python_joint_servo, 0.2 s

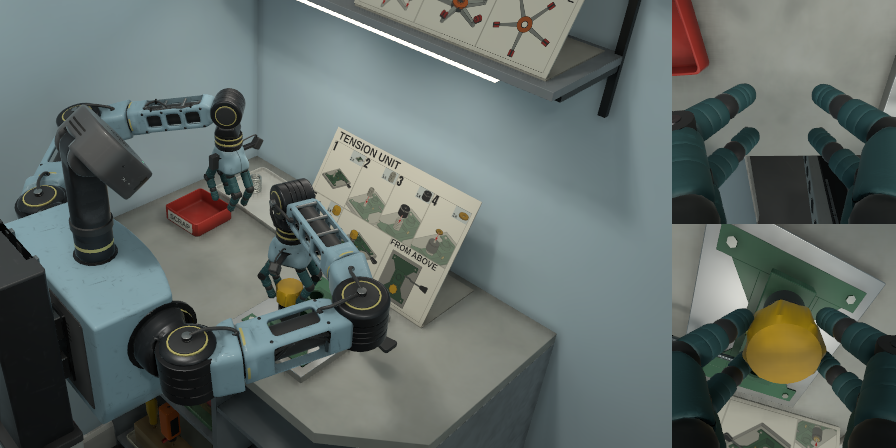R joints 94 24 -86 101 -86 95 138, 428 -34 913, 0 0 -100, -49 87 0, 42, tips 18 -28 132, 19 30 131, -19 30 131, -19 -30 131. L joints 98 54 -85 97 96 -101 136, 489 259 956, 0 0 -100, 5 -100 0, 38, tips 19 27 131, 19 -27 131, -19 -27 131, -19 27 131. Torso joints 600. Base. Camera -365 -979 1954, 57 59 -58, 75 -66 6
right.servo_j([1.635, 0.422, -1.499, 1.767, -1.497, 1.659, 2.409])
right.gripper.move(0.042)
right.move_thumb(0.018, -0.028, 0.132)
right.move_index(0.019, 0.030, 0.131)
right.move_middle(-0.019, 0.030, 0.131)
right.move_ring(-0.019, -0.030, 0.131)
left.servo_j([1.718, 0.947, -1.487, 1.689, 1.682, -1.761, 2.381])
left.gripper.move(0.038)
left.move_thumb(0.019, 0.027, 0.131)
left.move_index(0.019, -0.027, 0.131)
left.move_middle(-0.019, -0.027, 0.131)
left.move_ring(-0.019, 0.027, 0.131)
torso.move(0.600)
base.move(0.000, 0.000, 0.000)

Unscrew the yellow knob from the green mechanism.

right.gripper.move(0.024)
right.move_thumb(0.018, -0.016, 0.128)
right.move_index(0.019, 0.013, 0.126)
right.move_middle(-0.019, 0.012, 0.126)
right.move_ring(-0.019, -0.012, 0.126)
left.move_index(0.019, -0.027, 0.132)
left.move_middle(-0.019, -0.027, 0.132)
left.move_ring(-0.019, 0.027, 0.132)
